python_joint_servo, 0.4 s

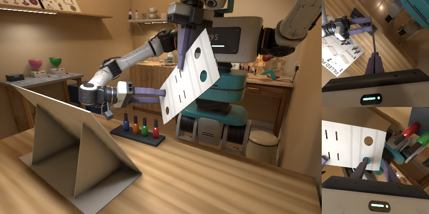R joints 51 47 -62 83 145 -107 40, 308 -151 186, -74 66 -15, -42 -62 -66, 59. L joints 120 13 -87 98 116 -89 136, 371 -29 325, 10 -10 -99, -74 65 -14, 2. Torso joints 367. Camera 934 194 413, -83 -44 -35, -47 88 0
right.servo_j([0.896, 0.819, -1.075, 1.441, 2.525, -1.870, 0.706])
right.gripper.move(0.059)
left.servo_j([2.101, 0.230, -1.527, 1.718, 2.016, -1.550, 2.368])
left.gripper.move(0.002)
torso.move(0.367)

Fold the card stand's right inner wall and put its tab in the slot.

right.servo_j([0.972, 0.970, -1.046, 1.527, 2.476, -1.807, 0.856])
left.servo_j([2.109, 0.161, -1.555, 1.624, 2.042, -1.588, 2.443])
left.gripper.move(0.000)
